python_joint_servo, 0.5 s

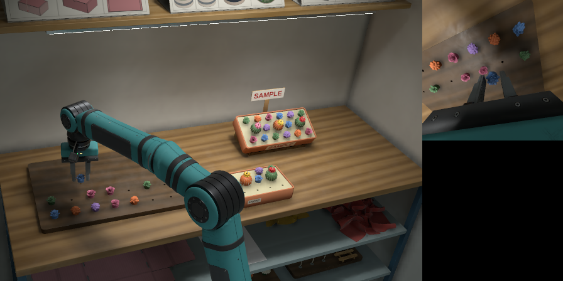R joints -35 16 81 0 83 34, 688 434 110, 0 0 -100, -1 100 0, 32. Base. Camera -756 440 1190, 81 -24 -54, -22 -97 10
arm.servo_j([-0.606, 0.282, 1.408, -0.004, 1.447, 0.599])
arm.gripper.move(0.032)
base.move(0.000, 0.000, 0.000)

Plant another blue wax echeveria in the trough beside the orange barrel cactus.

arm.servo_j([-0.436, 0.176, 1.531, -0.001, 1.432, 0.430])
arm.gripper.move(0.029)
